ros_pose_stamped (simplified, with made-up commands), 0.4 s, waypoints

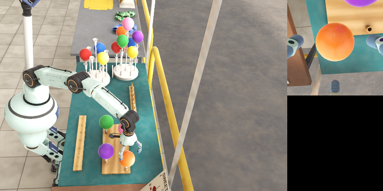R 431 -525 194, 0 0 -100, 70 71 0, 110, tips 0 -63 147, 54 32 147, -54 31 146. Base. Camera 161 -1459 1435, 25 72 -65, 96 -26 8
pose: {position: {x: 0.4306, y: -0.5255, z: 0.1939}, orientation: {x: -0.379, y: -0.925, z: 0.000, w: 0.001}}
gripper: {position: 0.1100}
thumb: {thumb_x: 0.0000, thumb_y: -0.0631, thumb_z: 0.1467}
index: {index_x: 0.0545, index_y: 0.0316, index_z: 0.1470}
middle: {middle_x: -0.0544, middle_y: 0.0314, middle_z: 0.1464}
base: {forward: 0.0000, left: 0.0000, turn_left: 0.000}

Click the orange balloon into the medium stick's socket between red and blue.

pose: {position: {x: 0.4321, y: -0.5264, z: 0.1516}, orientation: {x: -0.379, y: -0.925, z: 0.001, w: 0.000}}
gripper: {position: 0.1105}
thumb: {thumb_x: 0.0000, thumb_y: -0.0633, thumb_z: 0.1467}
index: {index_x: 0.0547, index_y: 0.0318, index_z: 0.1470}
middle: {middle_x: -0.0548, middle_y: 0.0320, middle_z: 0.1469}
base: {forward: 0.0001, left: 0.0002, turn_left: 0.000}
